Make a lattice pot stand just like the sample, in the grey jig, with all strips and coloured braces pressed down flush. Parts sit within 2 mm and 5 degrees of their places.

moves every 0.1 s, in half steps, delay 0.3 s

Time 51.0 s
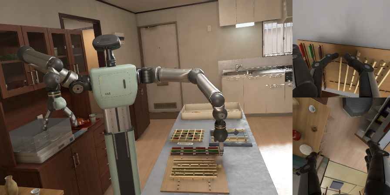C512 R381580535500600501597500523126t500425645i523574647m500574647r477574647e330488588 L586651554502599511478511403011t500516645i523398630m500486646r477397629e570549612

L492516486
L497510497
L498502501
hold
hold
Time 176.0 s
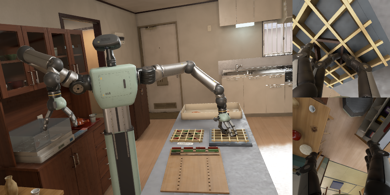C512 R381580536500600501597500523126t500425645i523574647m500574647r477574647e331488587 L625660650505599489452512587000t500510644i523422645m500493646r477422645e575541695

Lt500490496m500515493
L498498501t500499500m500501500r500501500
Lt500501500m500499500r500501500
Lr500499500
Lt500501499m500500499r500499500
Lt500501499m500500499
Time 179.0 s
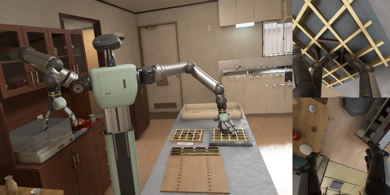C512 R381580536500600501597500523126t500425645i523574647m500574647r477574647e330488587 L625660650505599489452512587013t500516644i523399631m500485646r477400631e576541695

L497476503t500495499i500501501m500507498r500501501
L489464497500502500500t500487495i500505504m500519492r500503503
L471454486500506500500t500482492i500506505m500526487r500506505
L440458468500512500500t500502501i500498499m500495502r500498499
L412478451500518500500e488496522
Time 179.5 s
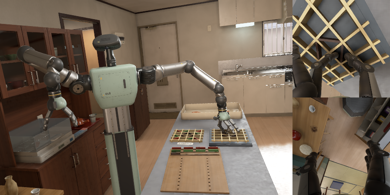C512 R382580536500600501597500523126t500425645i523574647m500574647r477574647e331488587 L624656650505599489452511587006t500514644i523399630m500491644r477399630e574539697

L394494440500522500500m500490505e495506510
L389498436500524500500
L385498437500524500500
L385500437498524501500
L385500437498524501500
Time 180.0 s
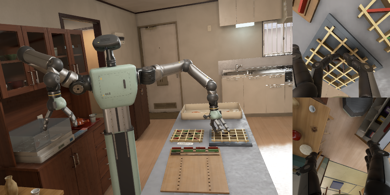C512 R381580536500600501597500523126t500425645i523574647m500574647r477574647e331488587 L601651637504599489468512594011t500515645i523398629m500487646r477398630e572538701

L385498437501524502500
L385498437501524502500
L384500435500526500500
L386498434498526501500
L387498436500524500500
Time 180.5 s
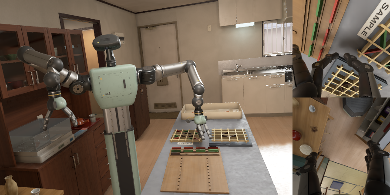C512 R381580536500600501597500523126t500425645i523574647m500574647r477574647e331488587 L569651619501599488490512599011t500516645i523398629m500486647r477398630e577541690

L390500441500522500500
L397500443500522500500e513536385
L415502453500518500500e504530394
L430506463500514500500e497524407
L451514477500510500500
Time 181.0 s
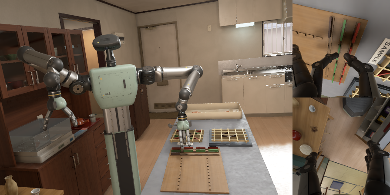C512 R381580536500600501597500523126t500425645i523574647m500574647r477574647e331488587 L539651602498599488513512598011t500516645i523398629m500486647r477398630e583550663

L473518487498506501500
L488514495
L496506501
hold
hold
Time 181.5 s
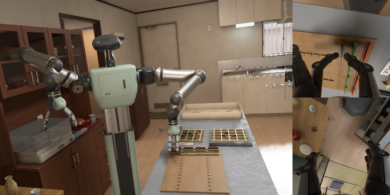C512 R381580536500600501597500523126t500425645i523574647m500574647r477574647e330489588 L527655595497599488521512597011t500516645i523398629m500486647r477398630e582555648

hold
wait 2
L502500501
hold
L501498502
hold
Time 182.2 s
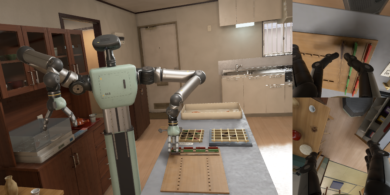C512 R381580536500600501597500523126t500425645i523574647m500574647r477574647e330489588 L527655595497599488520513597011t500516645i523398629m500486647r477398630e582555648

hold
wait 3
L498518501500502500500
L498536501502502499500
L499532502
L499516502t500498500m500502500
